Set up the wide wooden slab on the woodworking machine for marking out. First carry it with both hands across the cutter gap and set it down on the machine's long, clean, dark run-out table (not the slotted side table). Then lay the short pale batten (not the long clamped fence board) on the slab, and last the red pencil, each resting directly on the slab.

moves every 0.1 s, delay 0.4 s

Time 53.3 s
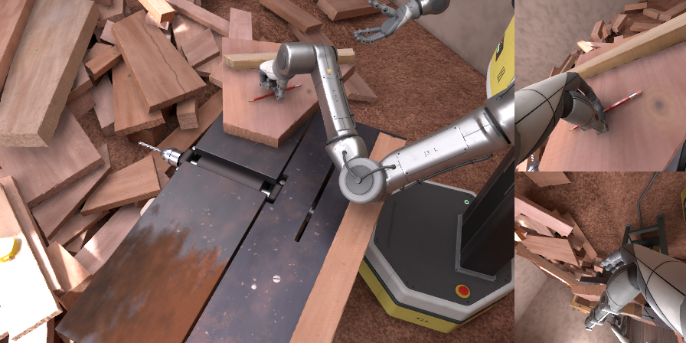C553 R592707574402478496479597488104t509490633i525613635m507613635r489613631e702632599 L514713486500600500549500413000t518457622i520441623m507452570r489455562e564692390

L500499499t500501500i500499500
hold
L500498499t500502500i500499500
L501496498i500498500
L501487498t499506500i499494500m500500501
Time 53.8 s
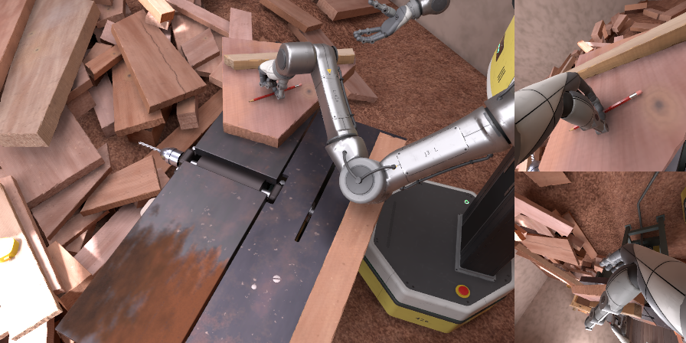C553 R592707574402478496479597488104t509490633i525613635m507613635r489613631e702632599 L514713486500600500549500413000t518457622i520441623m507452570r489455562e563692390

L501476498t499509500i499491500m500501505r500501504
L499465494500499501500t498511500i498490500m500500506r500501506
L497461486501497502500t498511500i498489500m500500507r500501506
L493464472502495503500t498511500i498489500m500500505r500501505
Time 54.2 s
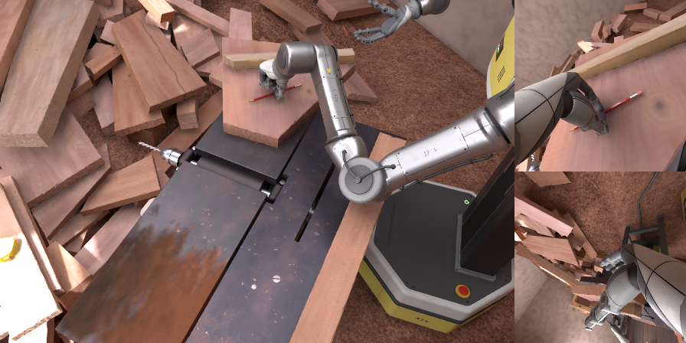C553 R592707574402478496479597488104t509490633i525613635m507613635r489613631e702632599 L514712486500600500549500413000t518459622i520439623m507452570r489455562e563692390

L490470460502492503500t498511501i499489502
L488475452502491504500t498511504i499490505m500500502
L488478450502491504500t497512508i499490508
L488478450502491505500t497513509i500490509
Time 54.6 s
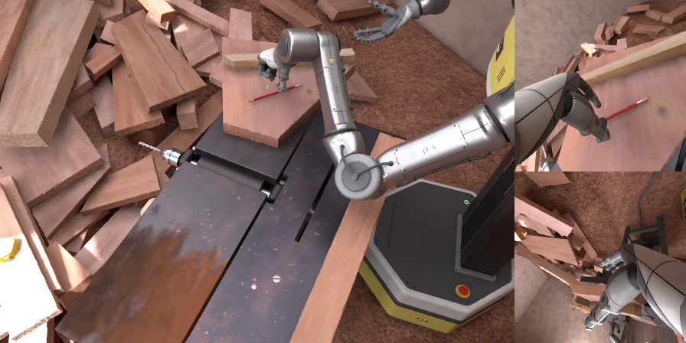C553 R592707574402478496479597488104t509490633i525613635m507613635r489613631e702632599 L514700483499600500551501414014t516471622i518427623m507453576r489456568e560687389

L488479451502490504500t498509506i501491506
L488479452503490504500t498508503i500490503
L489481455502491504500t498509501i500490501
L492485464501493504500t498511500i500490500
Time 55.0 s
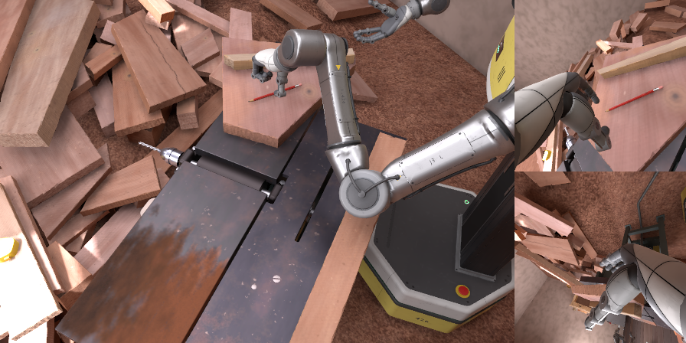C553 R592707574402478495479597488104t509490633i525613635m507613635r489613631e702632599 L509689466493600503560507420036t513485627i516412629m507453580r489457571e560686376

L494488474501495503500t498511500i500491499
L497494487t498509500i500493499
L499498495
hold
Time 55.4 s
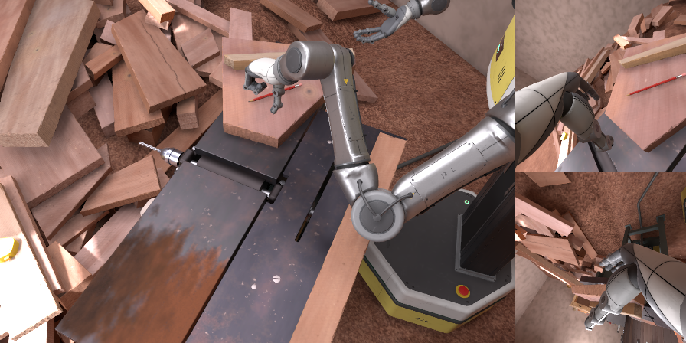C553 R592707574402478495479597488104t509490633i525613635m507613635r489613631e702632599 L504681447486599506570514430056t511498634i516398635m507453580r489457571e564684363

hold
L501499499
hold
hold
